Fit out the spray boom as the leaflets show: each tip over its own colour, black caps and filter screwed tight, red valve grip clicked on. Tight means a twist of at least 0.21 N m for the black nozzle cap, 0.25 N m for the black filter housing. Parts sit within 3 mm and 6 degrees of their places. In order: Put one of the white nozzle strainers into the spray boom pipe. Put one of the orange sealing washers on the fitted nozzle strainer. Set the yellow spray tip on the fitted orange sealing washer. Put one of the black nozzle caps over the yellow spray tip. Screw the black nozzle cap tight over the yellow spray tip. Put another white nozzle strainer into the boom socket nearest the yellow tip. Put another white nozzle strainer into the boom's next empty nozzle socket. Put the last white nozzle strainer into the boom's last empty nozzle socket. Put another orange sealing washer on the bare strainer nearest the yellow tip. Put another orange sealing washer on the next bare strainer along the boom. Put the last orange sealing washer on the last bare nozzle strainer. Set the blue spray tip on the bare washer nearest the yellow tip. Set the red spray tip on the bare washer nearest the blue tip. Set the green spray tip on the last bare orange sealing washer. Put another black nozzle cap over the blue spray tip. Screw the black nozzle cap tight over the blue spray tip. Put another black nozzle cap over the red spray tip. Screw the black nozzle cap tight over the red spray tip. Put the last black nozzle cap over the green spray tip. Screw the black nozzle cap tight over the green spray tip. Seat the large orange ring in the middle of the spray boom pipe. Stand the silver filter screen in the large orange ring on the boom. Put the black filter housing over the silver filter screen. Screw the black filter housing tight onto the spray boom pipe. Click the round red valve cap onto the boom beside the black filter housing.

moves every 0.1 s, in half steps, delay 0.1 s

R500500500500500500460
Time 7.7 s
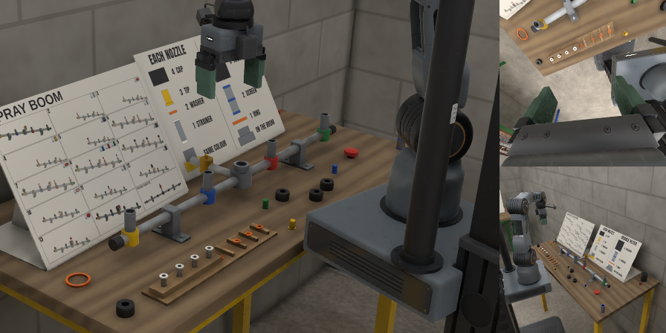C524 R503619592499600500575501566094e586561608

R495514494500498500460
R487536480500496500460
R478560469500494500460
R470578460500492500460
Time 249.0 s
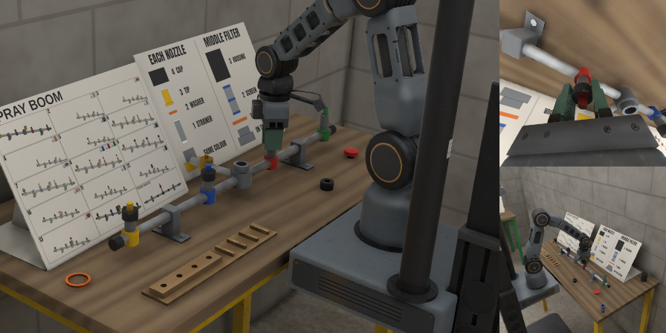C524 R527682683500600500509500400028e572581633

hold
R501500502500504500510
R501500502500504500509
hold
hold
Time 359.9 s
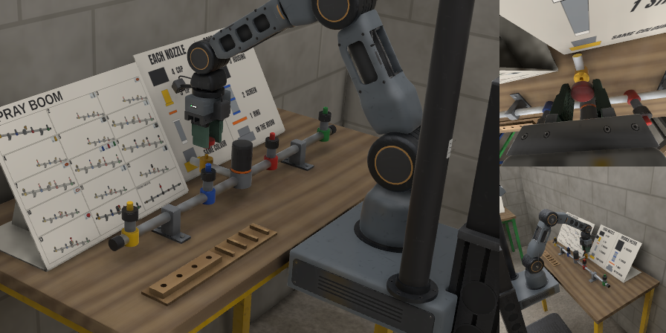C524 R491678674500600500559500581034e554588636

hold
hold
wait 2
R502512499
R502522496
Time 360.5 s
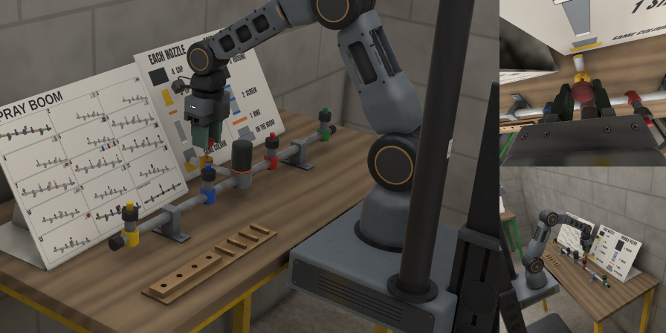C524 R491679674500600500559500581034e554588636

R502522496
R502518499
hold
hold
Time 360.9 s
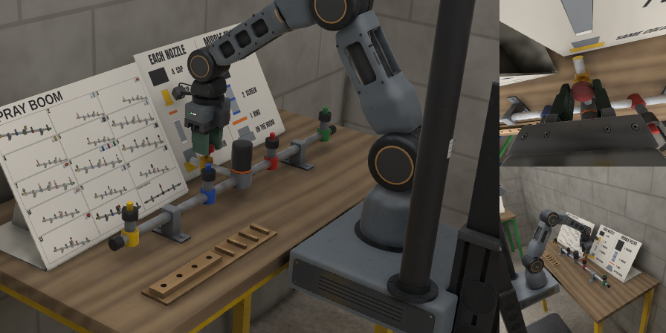C524 R492682674500600500559500581034e553589636

R500510500500454500500
R498504501500414500500
R498498501500436500500
R500498500500478500500
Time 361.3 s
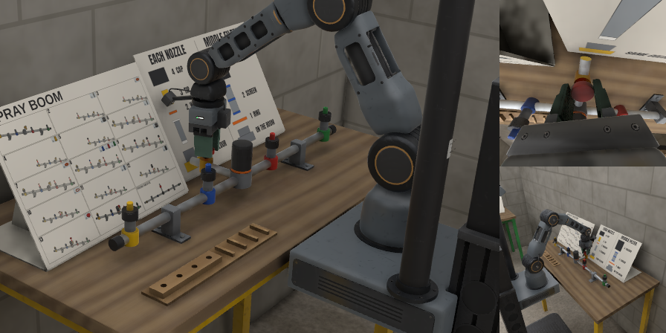C524 R492683674501600500525500597034e552589636

hold
hold
R500506500
R500512500
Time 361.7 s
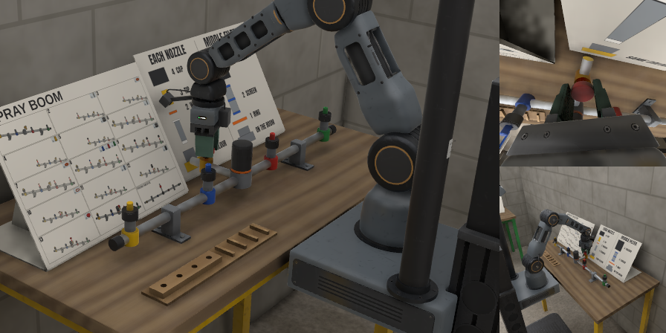C524 R492683674500600500521500598034e552589636

R500516500
R500518500
R498518501
hold
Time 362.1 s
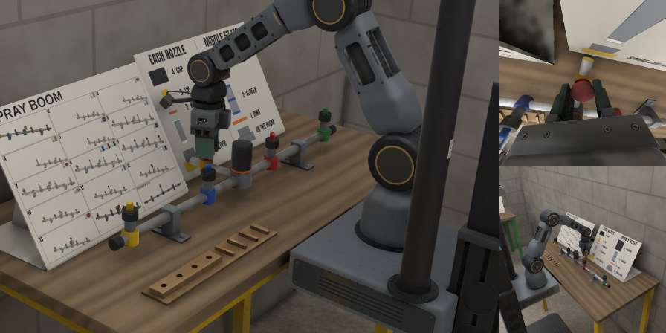C524 R492684674500600501521499598034e552589637

R498518501498500501500
hold
hold
R498506501
R498498501
